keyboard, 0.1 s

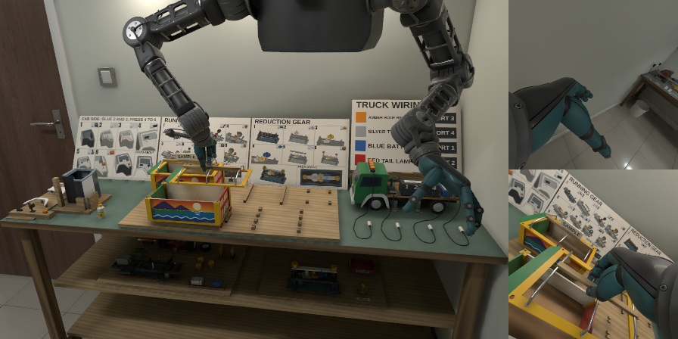R -185 448 1207, 1 100 7, 15 -7 99, 7, tips 15 37 124, 23 59 125, 7 58 125, -10 43 56. L 354 361 649, -45 67 -59, -85 -12 51, 96, tips 15 12 123, 21 -106 124, 4 -106 125, -13 -107 122. Base. Camera 642, -1 36 93, 100 3 0

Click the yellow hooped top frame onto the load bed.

R> a22 f5 s6 x7
